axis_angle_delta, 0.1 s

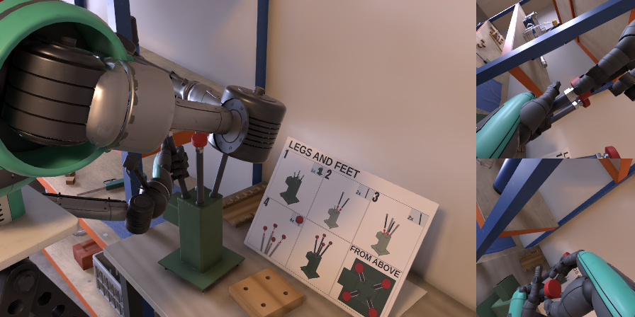R 420 80 391, 15 -15 -98, 95 31 10, 35, tips 13 21 125, 24 71 125, 7 72 125, -9 41 58, -22 40 53. L 481 47 319, 94 -26 22, -29 -95 11, 0, tips 62 -98 77, 23 -43 56, 5 -45 53, -13 -43 52, -28 -41 59. Base. Camera -284 -741 897, 66 58 -48, 66 -75 1

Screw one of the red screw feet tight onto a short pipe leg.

right position: 0.0 0.0 0.0; gripper: 3.6; thumb: 0.1 0.0 0.0; index: 0.0 0.2 0.0; middle: 0.0 0.0 0.0; ring: 0.0 0.0 0.5; little: 0.0 0.0 0.4
left position: -0.2 -0.2 -0.2; rotation: 0.28 0.90 0.32 1.5; thumb: 0.2 0.3 0.3; index: 0.0 -0.2 0.0; middle: 0.0 -0.2 0.0; ring: 0.0 -0.1 -0.2; little: 0.0 0.0 -0.1
base: 0.0 0.0 0.0
